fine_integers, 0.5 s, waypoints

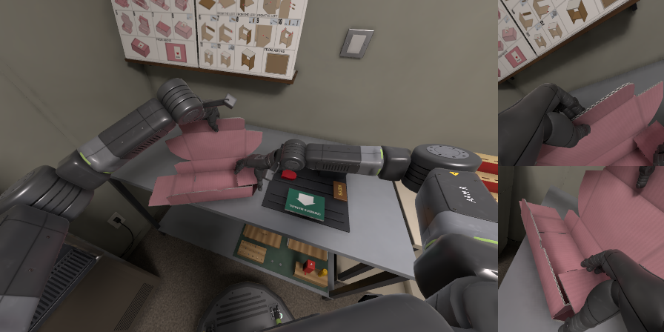R 482 -101 881, 2 21 -98, 75 64 15, 96, tips 16 -12 123, 21 104 125, 5 104 126, -12 107 122, -28 104 102. L 595 -10 1055, 22 -16 -96, -96 16 -25, 0, tips 16 -40 124, 22 -52 124, 5 -52 125, -12 -51 122, -27 -50 108. Base. Head -12 44. Camera 93 -18 1382, 67 -15 -73, -21 -98 1
48157,-10097,88115,-12704,-27797,-3041,9600,1566,-1183,12315,2124,10389,12485,475,10393,12560,-1238,10689,12158,-2781,10449,10213,59478,-1000,105468,-19457,23430,-4084,0,1558,-4004,12424,2246,-5237,12438,465,-5195,12476,-1214,-5058,12205,-2713,-4955,10813,0,0,0,-2085,7765

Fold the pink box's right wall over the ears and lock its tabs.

50782,-12185,88115,-7517,-30722,-2673,9600,1527,-1135,12356,2215,10512,12451,312,10538,12548,-1231,10649,12164,-2781,10461,10223,59459,-998,105263,-19568,23319,-4098,0,2085,-7476,10532,1912,-3457,11563,437,-4314,12073,-1123,-4482,11935,-2709,-4960,10813,5,14,2,-2082,7764
